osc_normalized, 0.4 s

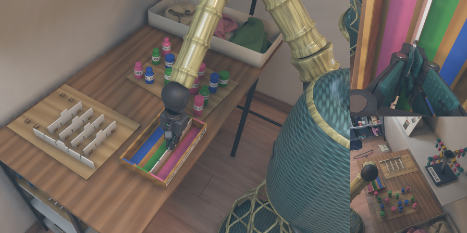R 535 14 856, 1 0 -100, 97 -25 1, 3. Camera 362 663 1726, 17 -65 -74, -96 -29 3

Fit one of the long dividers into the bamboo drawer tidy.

[-0.002, -0.004, -0.009, 0.000, 0.000, 0.000, 0.74]
